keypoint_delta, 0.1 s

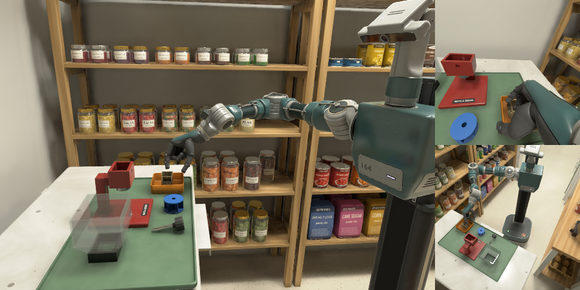R -129 366 924, -22 87 -44, -94 -6 34, 27, tips 15 18 125, 15 76 126, 6 43 74, -10 40 66, -21 39 59. Base. Camera 470, 1 30 95, 100 -2 0

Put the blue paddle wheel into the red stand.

R533513476459488491476489505t500500500i500501500m500500499l500500500 B500500500
